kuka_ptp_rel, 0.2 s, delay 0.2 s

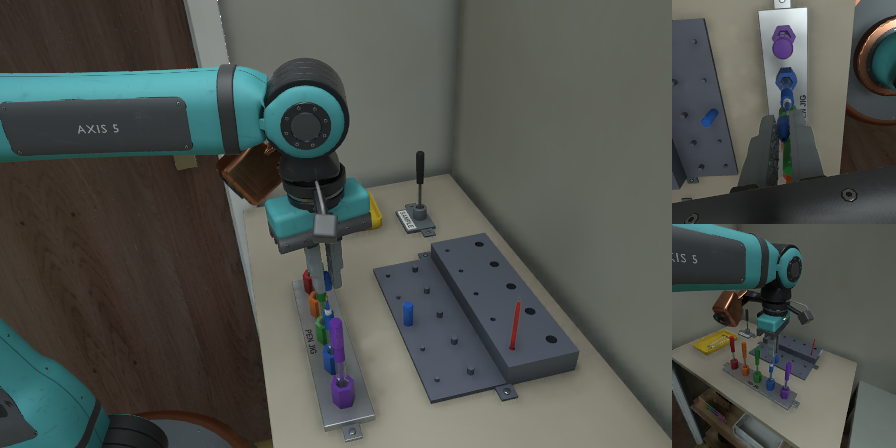R joints 9 -22 116 0 86 -109, 425 -58 171, 1 0 -100, -99 -17 -1, 11. Camera 363 -569 597, 13 82 -56, 97 -21 -8

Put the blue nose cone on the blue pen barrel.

GRIP(8.6)
